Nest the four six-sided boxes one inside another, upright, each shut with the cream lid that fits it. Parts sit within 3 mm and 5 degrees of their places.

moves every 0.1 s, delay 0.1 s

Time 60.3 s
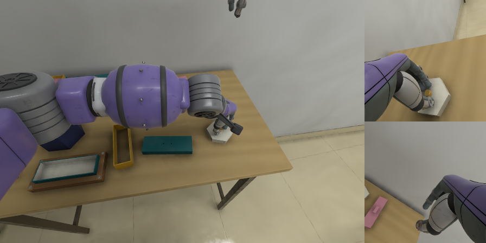C551 R532532368500600501483499599015t515526624i515567625m506544574r490540566e588511296 L529600323500600500435500424018t515470625i523437626m507437626r490460566e438545291

Li500506500m500506500
Lt500494499i500507499m500506499
Lt500493499i500507499m500506499
Lt500497499i500502499m500502499
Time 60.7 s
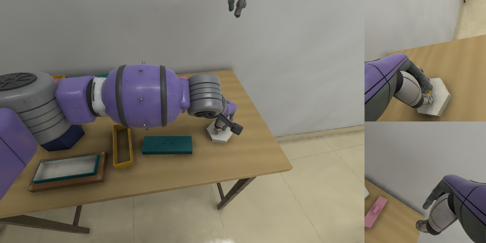C551 R532532368500600501483499599015t515526624i515567625m506544574r490540566e588511296 L529600323500600500435500424007t515466625i524444626m507443626r490460566e438545291

Lt500492497i499503498m499503498r500500499
Lt501486495i498505498m499505497r500500497
Lt502483495i498507498m499507497
Lt502485495r500500497
L500497500r500500497
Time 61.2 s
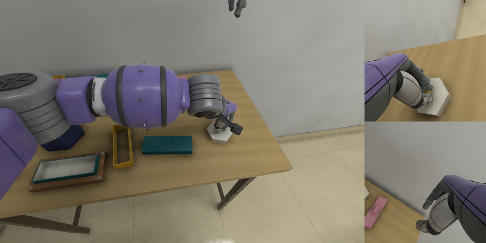C551 R532532368500600501483499599015t515526624i515567625m506544574r490540566e588511296 L529600323500600500435500424004t515464624i524445626m506444625r490460563e438545291

L500490500i498507497e500490502
L500478500r500500497
L500466500
L495457500500498500500t501486495r500499497
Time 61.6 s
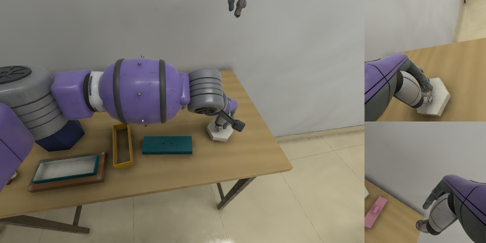C551 R532532368500600501483499599015t515526624i515567625m506544574r490540566e588511296 L529596323500600500435500424004t515463624i523445626m506444625r490460560e438541292

L486452500500495501500e488471500
L473458500500491501500e479473497
L458471499500488500500r500499499e467481492
L447485498500485500500e458491487
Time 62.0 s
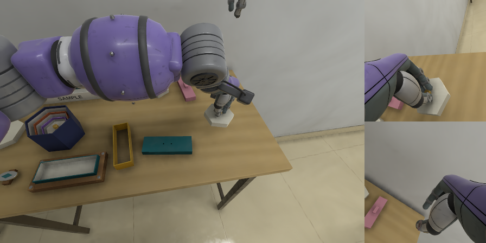C551 R532533368500600501483499599015t515526624i515567625m506544574r490540566e588511296 L523578323500600500440500420004t515463624i523445625m506444625r490459557e433531292

L443491499500484500500e457494483
L443496499499483500500t501487495r500499499e457497480
L441499499499481500500e460499478
L443501499499481501500e463500477
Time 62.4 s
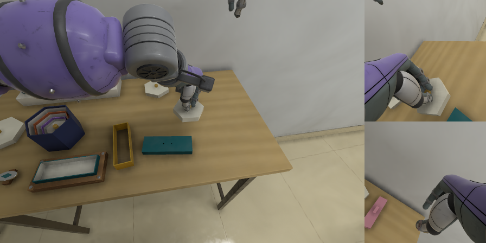C551 R532533368500600501483499599015t515526624i515567625m506544574r490540566e588511296 L500573322501600500460501408004t515463624i523445625m506444625r490458557e415528285

L444501499500481501500e465499475
L443501499500480501500e466499473
L444501499500480501500e470500473
L444500499499480500500e472500471
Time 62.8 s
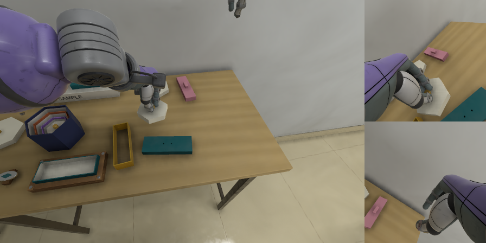C551 R532533368500600501483499599015t515526624i515567625m506544574r490540566e588511296 L475573322500600500488500401004t515463624i523445625m506444625r490457556e400528274

L445500499499481500500e475499471
L444500499500481501500e478499471
L444500499500481501500e479500470
L442499499500480500500e480500468
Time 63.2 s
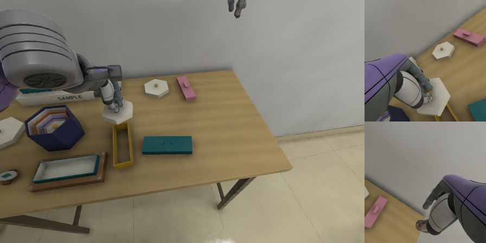C551 R532533368500600501483499599015t515526624i515567625m506544574r490540566e588511296 L452573321500600500516500401004t515463624i523445625m506444625r490457556e388528262

L442501499500481500500e483500469
L443501499500483501500e485500470
L442501499500483501500e487500471
L445501499500485500500e490500474
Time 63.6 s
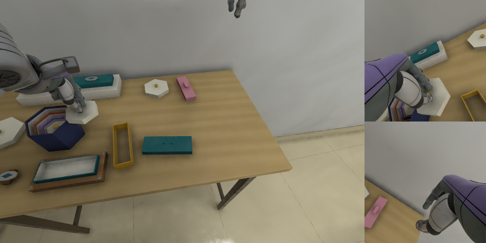C551 R532533368500600501483499599015t515526624i515567625m506544574r490540566e588511296 L427573321500600500543500410004t515463624i523445625m506444625r490457556e380528248

L450502499500488500500
L460503499500491501500t500487496
L471505500500494501500
L484505500500497501500
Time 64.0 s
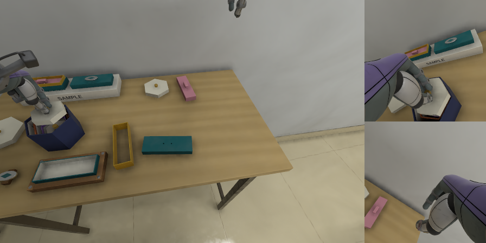C551 R532532368500600501483499599015t515526624i515567625m506544574r490540566e588511296 L406574320500600500559500419004t515463624i523445625m506444625r490457556e377528238

hold
L499500500500499500500
hold
hold
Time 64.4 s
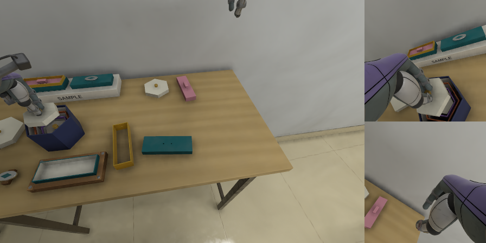C551 R532532368500600501483499599015t515526624i515567625m506544574r490540566e588511296 L402575320500600500561500421004t514464624i523445625m506444625r490457556e376529236

L501507500501500500500
L502514500502500500500
L501517500502500500500
L500517500
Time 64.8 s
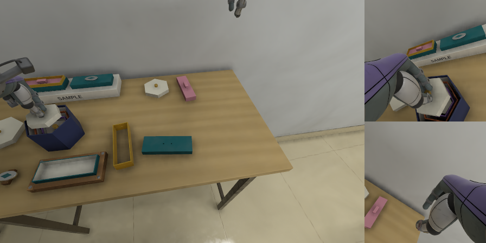C551 R532532368500600501483499599015t515526624i515567625m506544574r490540566e588511296 L402578320500600501561501421004t514464624i523445625m506444625r490457556e376530236

L500516500
L500513500
L500511500
L500510500
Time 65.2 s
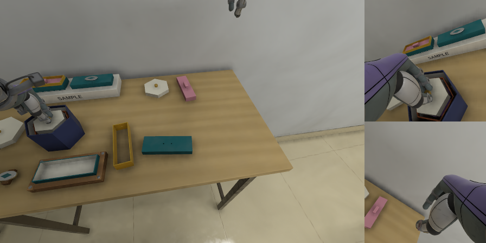C551 R532532368500600501483499599015t515526624i515567625m506544574r490540566e588511296 L402585320500600502561502421004t514464624i523445625m506444625r490457556e376532236

L500510500
L500510500
L500507500
hold
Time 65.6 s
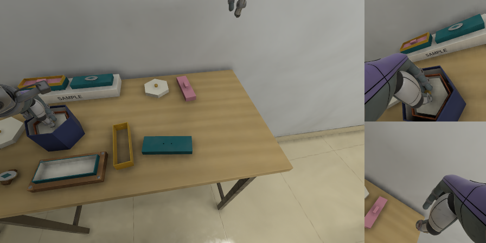C551 R532532368500600501483499599015t515526624i515567625m506544574r490540566e588511296 L402589320500600502561502421004t514464624i523445625m506444625r490457556e376533236

hold
Lt501490497i499506498m500505497
Lt500497499i500502499m500502499
Lt500501500i500499500m500499500
Lt500502500i500499500m500499500
Lt500502500i499498500m500498500
Lt500503500i500498500m500498500
Li500498500m500498500
hold
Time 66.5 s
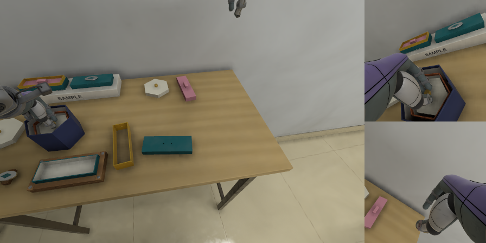C551 R532532368500600501483499599015t515526624i515567625m506544574r490540566e588511296 L402589320500600502561502421009t514466624i523442625m506441625r490457556e376533236

hold
Lt500503500
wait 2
Lt500502501
Lt500504501i500498500m500498500
L500499500t500510501i500491500m500492500r500502504
L500496500t501511501m500492500r500501505
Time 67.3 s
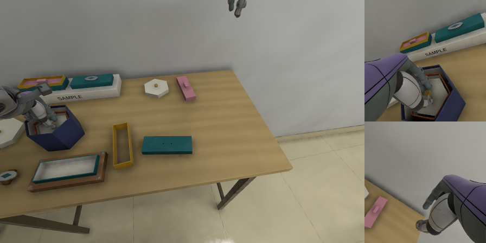C551 R532532368500600501483499599015t515526624i515567625m506544574r490540566e588511296 L402589320500600502561502421014t514469624i523440625m506439625r490457556e376533236

L500492500t501510500r500501505
L500487501t501501500r500501506
L504479504500501500500t500497500r500501505e500491503
L510472508t500496500e503489511
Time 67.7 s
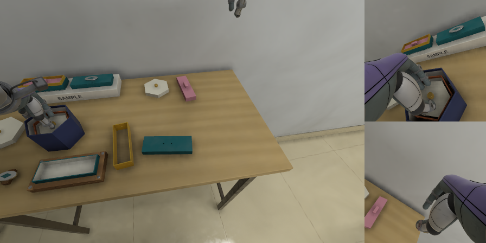C551 R532532368500600501483499599015t515526624i515567625m506544574r490540566e588511296 L402585320500600502561502421031t515478625i523432625m506432625r490460563e376532236

L522476518500503500500t500497500e508492525
L534487529500505500500r500500501
L541496535499506500500
L543497537500507500500
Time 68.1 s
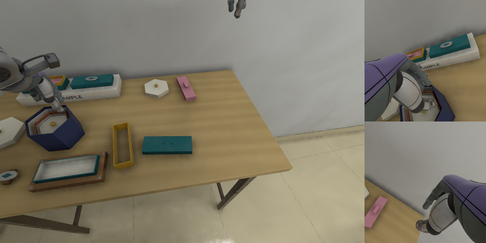C551 R532533368500600501483499599015t515526624i515567625m506544574r490540566e588511296 L413578329500600502557501418027t515474625i523432625m506432625r490460566e379530245

L544499536500508500500e526499544
L543500536500508500500e528498541
L543499536500508500500e530499538
L542500536500509500500e532500535
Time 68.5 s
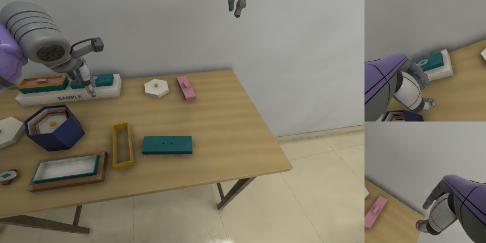C551 R532532368500600501483499599015t515526624i515567625m506544574r490540566e588511296 L431577345500600501548500412027t515474625i523432625m506432625r490460566e390529264

L542500536500509500500
L542500535500508500500
L543501536501508500500
L543503536501508500500
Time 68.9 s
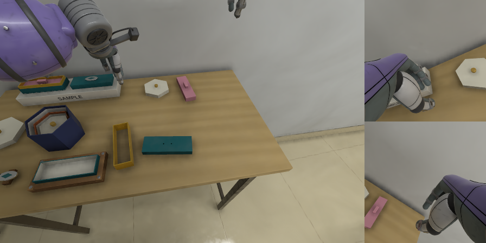C551 R532533368500600501483499599015t515526624i515567625m506544574r490540566e588511296 L449577360500600500536500407027t515474625i523432625m506432625r490460566e405530279

L541507535500508500500e545501524
L541512534500507500500
L533520528501506500500
L523530520501505500500
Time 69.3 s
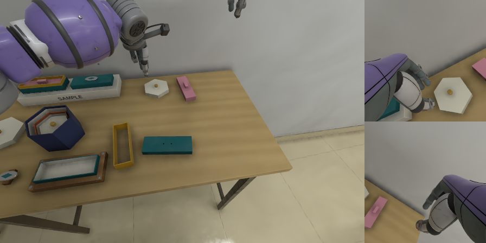C551 R532533368500600501483499599015t515526624i515567625m506544574r490540566e588511296 L467581374500600499526499403027t515474625i523432625m506432625r490460566e425531289

L512531512
L504526505501501500500
L500517501
hold
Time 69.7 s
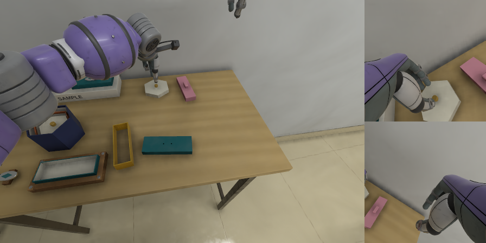C551 R532533368500600501483499599015t515526624i515567625m506544574r490540566e588511296 L472592379500600499522499403027t515474625i523432625m506432625r490460566e435537292

hold
hold
L499509500
L498517500
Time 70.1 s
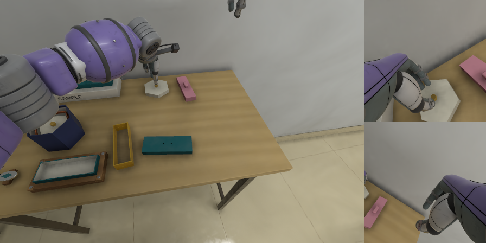C551 R532533368500600501483499599015t515526624i515567625m506544574r490540566e588511296 L472593379500600500522500403027t515474625i523432625m506432625r490460566e435538292

L499520499
L499516500
L500510500
hold
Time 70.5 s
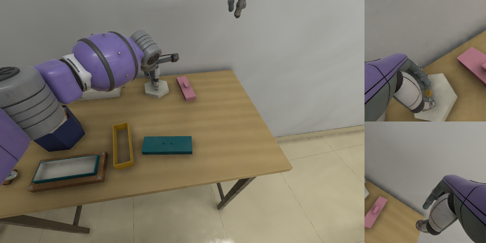C551 R532533368500600501483499599015t515526624i515567625m506544574r490540566e588511296 L471601379500600500522500403027t515474625i523432625m506432625r490460566e436542291

hold
Lt500497500i500503500m500503500
Lt500494500i500505500m500505500
Li500505500
Lt500494500i500505500m500505500
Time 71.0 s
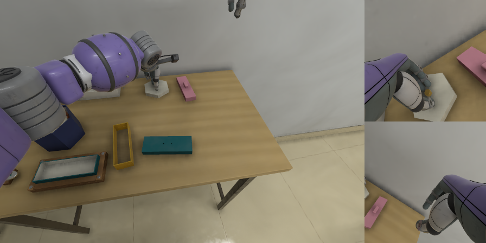C551 R532533368500600501483499599015t515526624i515567625m506544574r490540566e588511296 L471601379500600500522500403021t515472625i523436626m506436625r490460566e436543291

Lt500494500i500505500m500505500
Lt500494500i500505500m500505500
Lt500494500i500506500m500505500
Lt500493499i500506500m500505500
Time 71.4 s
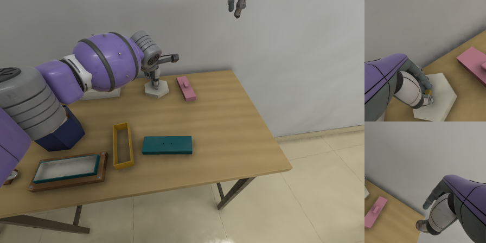C551 R532533368500600501483499599015t515526624i515567625m506544574r490540566e588511296 L471601379500600500522500403010t515466625i524442626m506441625r490460566e436543291

Lt500493500i500501500m500505500
Lt500494498i499503499m500502499
Lt501489496i499505497m500503497r500500498
Lt501484494i498508497m500506496r500500497
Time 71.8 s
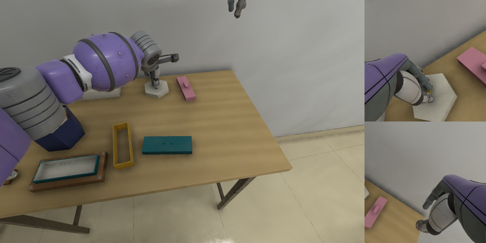C551 R532533368500600501483499599015t515526624i515567625m506544574r490540566e588511296 L471600379500600500522500403006t515464625i524443626m506444626r490460566e436542291

L500501500t502484494
L500494500i498508497m500507497r500500497e498493501
L499485500r500500497
L499471501t501486495
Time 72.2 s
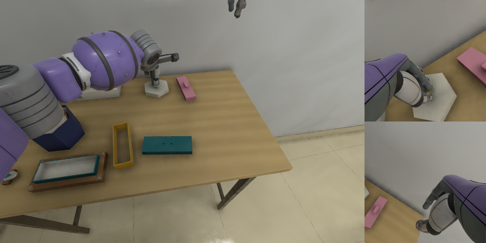C551 R532533368500600501483499599015t515526624i515567625m506544574r490540566e588511296 L471599378500600500522500403004t515463624i524444626m506443625r490460562e436541291

L499461499500499500500r500500497
L494453494500498500500
L486453488500497500500
L472464478500495500500r500499498e464479490
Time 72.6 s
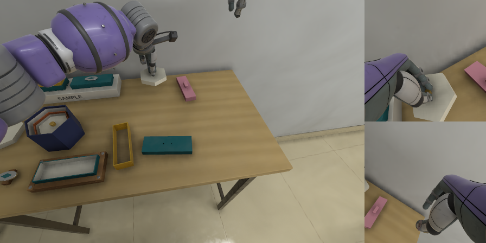C551 R532533368500600501483499599015t515526624i515567625m506544574r490540566e588511296 L469582377500600500524500403004t515463624i524444625m507444625r490460559e432534291

L463478469499494500500
L456488464499493500500
L456495463499492500500r500499498
L455499462499491500500e456498471
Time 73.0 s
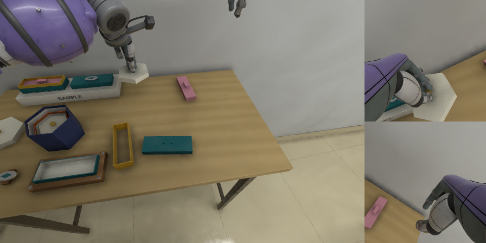C551 R532532368500600501483499599015t515526624i515567625m506544574r490540566e588511296 L454573364500600501533501406004t515463624i524444625m507444625r490459557e414528285

L455501462499491500500e459498468
L456501463499491500500e463499467
L456501464499491500500e465500464
L455502462499491500500e467501462
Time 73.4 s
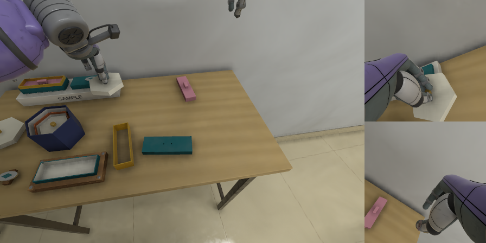C551 R532533368500600501483499599015t515526624i515567625m506544574r490540566e588511296 L435573348500600500545500411004t515463624i524444625m507444625r490458556e397528272

L456500463500492500500e470500460
L456502463499492500500e474501460
L456501463499492500500e476500457
L460502467499494500500e480500458
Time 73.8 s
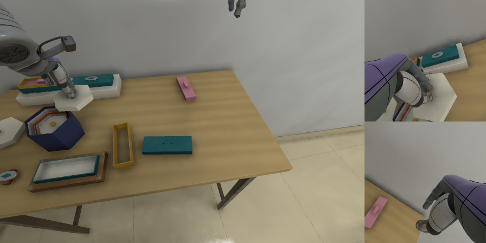C551 R532533368500600501483499599015t515526624i515567625m506544574r490540566e588511296 L417573333500600500555500417004t515463624i524444625m507444625r490458556e384528254

L464503470499495500500
L473504478500497500500
L483506485500498500500
L492504493
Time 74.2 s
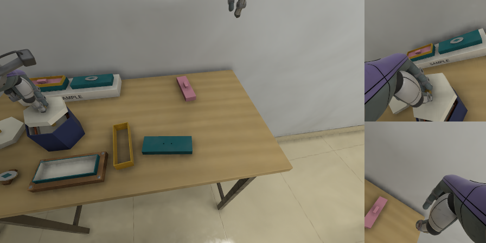C551 R532533368500600501483499599015t515526624i515567625m506544574r490540566e588511296 L403575321500600501560500420004t515463624i524444625m507444625r490458556e377528238

L498501498499499500500
hold
L500500501
hold
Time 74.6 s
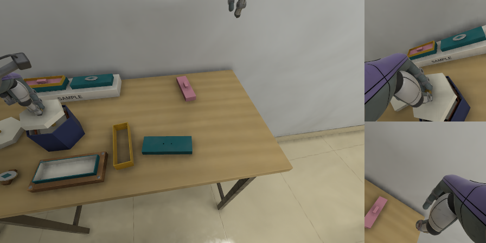C551 R532533368500600501483499599015t515526624i515567625m506544574r490540566e588511296 L402575320500600500561500421004t515463624i524444625m507444625r490458556e376529236

L500503500500499501500
L501506500500498501500
L501510500
L501512500500499500500
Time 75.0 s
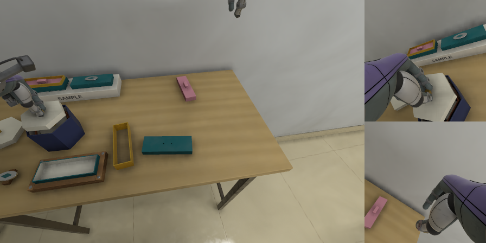C551 R532533368500600501483499599015t515526624i515567625m506544574r490540566e588511296 L402577320499600500563500422004t515463624i524444625m507444625r490458556e376529237

L500512500
L500510500
L500509500
L500508500
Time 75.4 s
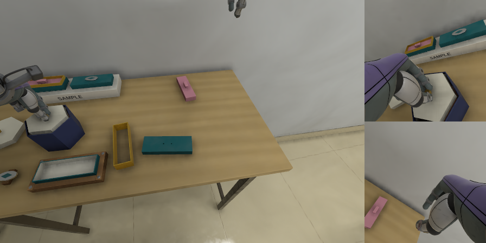C551 R532533368500600501483499599015t515526624i515567625m506544574r490540566e588511296 L402582320499600500563500422004t515463624i524444625m507444625r490458556e377530237

L500507500
L500507500
L499505500
L499503500
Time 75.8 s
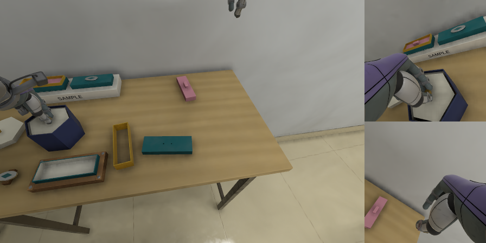C551 R532533368500600501483499599015t515526624i515567625m506544574r490540566e588511296 L402585320499600500563500422004t515463624i524444625m507443625r490458556e377532237

L499502500
L499502500t503486495m499508496r500499500
L499502501
hold
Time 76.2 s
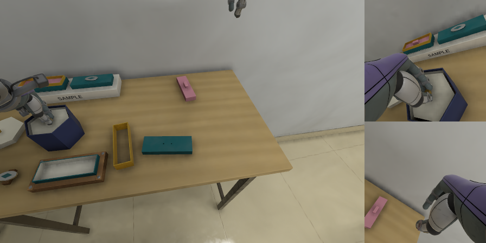C551 R532533368500600501483499599015t515526624i515567625m506544574r490540566e588511296 L402586320499600500563500422004t515463624i524444625m506444625r490457556e377532237

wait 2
Lt501493498i499504499m500504499
Lt500501500i500501500m500501500
Li500499500m500499500
Lt500501500i500498500m500498500
Lt500502500i500497500m500497500
Li500497500
Lt500503500m500498500
hold
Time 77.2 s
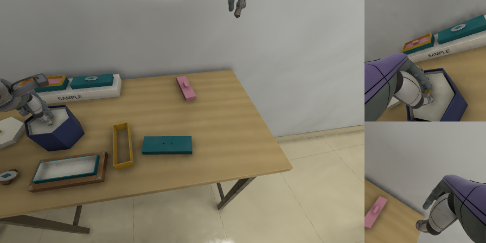C551 R532533368500600501483499599015t515526624i515567625m506544574r490540566e588511296 L402586320499600500563500422010t515465624i524440626m506441625r490457556e377532237

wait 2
L500498500t501504500i500497500m500498500
L500495500t501510500i500491500m500493500r500502505
L500491500m500493500r500503506
L498488499500499500500t500504500i500495500r500502508
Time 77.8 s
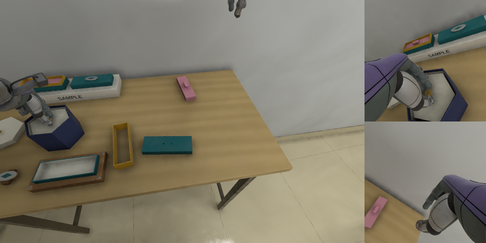C551 R532533368500600501483499599015t515526624i515567625m506544574r490540566e588511296 L402585320500600500563500422018t516471624i524437626m506438625r490457557e377532237

L489485500500498500500i500499500
L478483501500496500500r500500504
L464487500500492500500
L454493500500489500500e497495488
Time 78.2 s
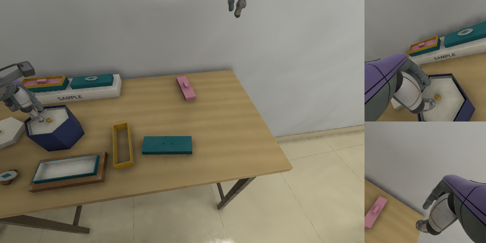C551 R532533368500600501483499599015t515526624i515567625m506544574r490540566e588511296 L397579320500600500565500424028t516475624i524432626m506433625r490460565e376530235

L450498500500488500500e498495491
L448499501501487500500
L448502500500486500500
L449504500500486500500
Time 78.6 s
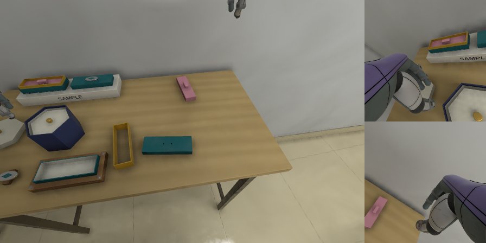C551 R532533368500600501483499599015t515526624i515567625m506544574r490540566e588511296 L377577321500600500577500437027t516475624i524432626m506433625r490460566e375529232

L451510501500487501500
L455517501500488501500
L466525500501490501500
L480529500501493501500
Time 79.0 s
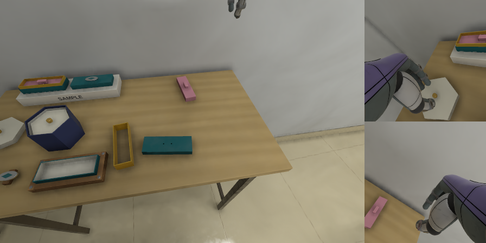C551 R532533368500600501483499599015t515526624i515567625m506544574r490540566e588511296 L356581321500600499588499453027t516475624i524432626m506433625r490460566e375530233

L491527500
L497521500500499500500
L500512500
hold
